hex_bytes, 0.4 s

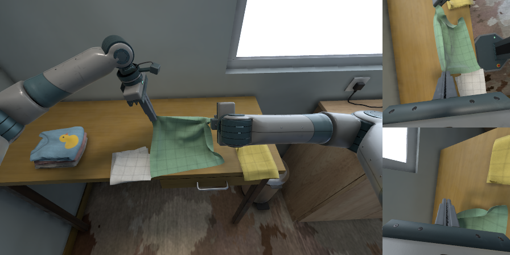R 101 515 494, -3 64 77, 3 77 -64, 2. L -143 499 487, 21 98 1, 5 0 -100, 2. Base. Head -3 49. Camera 1488, 0 75 66, 100 0 0

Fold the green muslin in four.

7D27E99048787D57D5F6B7C979A87C78E7DE7E9FFF800800800800800
